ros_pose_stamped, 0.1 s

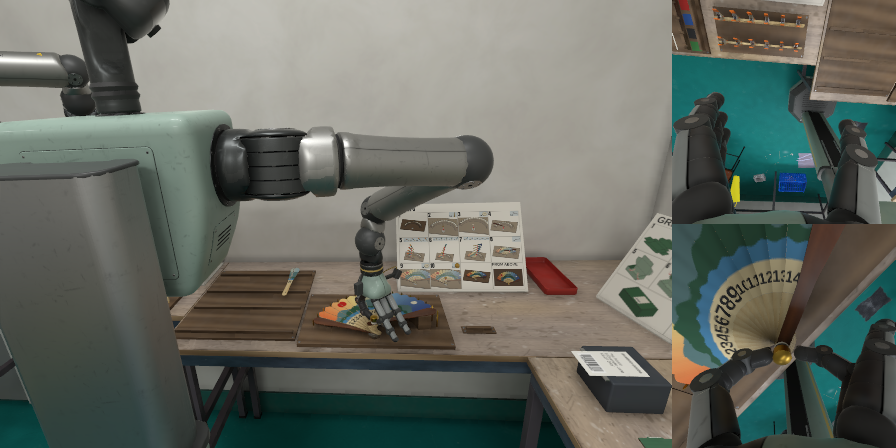R 346 -386 47, -4 -4 -100, -74 -67 5, 21, tips 0 -21 129, 23 98 134, 0 18 131, -23 99 132. L 418 358 416, -1 0 -100, 0 -100 0, 126, tips 0 76 145, 23 -74 147, 0 -74 147, -23 -74 147. Base. Camera -510 -392 632, 94 11 -33, 10 -99 -5
right_pose: {position: {x: 0.3461, y: -0.3864, z: 0.0466}, orientation: {x: 0.915, y: -0.403, z: -0.011, w: 0.024}}
right_gripper: {position: 0.0212}
right_thumb: {thumb_x: 0.0000, thumb_y: -0.0206, thumb_z: 0.1290}
right_index: {index_x: 0.0230, index_y: 0.0976, index_z: 0.1335}
right_middle: {middle_x: 0.0000, middle_y: 0.0183, middle_z: 0.1309}
right_ring: {ring_x: -0.0230, ring_y: 0.0988, ring_z: 0.1325}
left_pose: {position: {x: 0.4180, y: 0.3582, z: 0.4159}, orientation: {x: 1.000, y: -0.001, z: -0.004, w: 0.002}}
left_gripper: {position: 0.1261}
left_thumb: {thumb_x: 0.0000, thumb_y: 0.0757, thumb_z: 0.1449}
left_index: {index_x: 0.0230, index_y: -0.0741, index_z: 0.1465}
left_middle: {middle_x: 0.0000, middle_y: -0.0741, middle_z: 0.1465}
left_ring: {ring_x: -0.0230, ring_y: -0.0741, ring_z: 0.1465}
base: {forward: 0.0000, left: 0.0000, turn_left: 0.000}

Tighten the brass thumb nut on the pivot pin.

right_pose: {position: {x: 0.3472, y: -0.3867, z: 0.0468}, orientation: {x: 0.985, y: -0.170, z: -0.005, w: 0.026}}
right_gripper: {position: 0.0213}
right_thumb: {thumb_x: 0.0000, thumb_y: -0.0199, thumb_z: 0.1291}
right_index: {index_x: 0.0230, index_y: 0.1022, index_z: 0.1290}
right_middle: {middle_x: 0.0000, middle_y: 0.0184, middle_z: 0.1308}
right_ring: {ring_x: -0.0230, ring_y: 0.1030, ring_z: 0.1284}
left_pose: {position: {x: 0.4182, y: 0.3586, z: 0.4157}, orientation: {x: 1.000, y: 0.000, z: -0.004, w: 0.002}}
base: {forward: 0.0001, left: 0.0000, turn_left: 0.000}
